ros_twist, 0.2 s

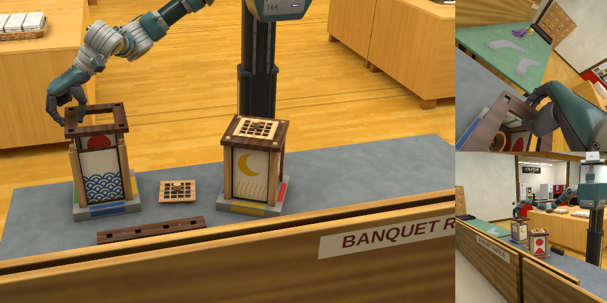R 394 -648 260, 0 -4 -100, 3 -100 4, 25, tips 14 22 124, 24 63 126, 6 63 125, -10 43 56, -22 42 51. Base. Camera 1522 -503 800, -83 20 -51, 23 97 0

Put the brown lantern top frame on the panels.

twist: {linear: {x: -0.001, y: -0.001, z: -0.046}, angular: {x: 0.00, y: 0.00, z: 0.00}}
gripper: {position: 0.011}
thumb: {thumb_x: 0.000, thumb_y: 0.000, thumb_z: 0.000}
index: {index_x: 0.000, index_y: 0.000, index_z: 0.000}
middle: {middle_x: 0.000, middle_y: 0.000, middle_z: 0.000}
ring: {ring_x: 0.000, ring_y: 0.000, ring_z: 0.000}
little: {little_x: 0.000, little_y: 0.000, little_z: 0.000}
cmd_vel: {linear: {x: 0.000, y: 0.000}, angular: {z: 0.00}}
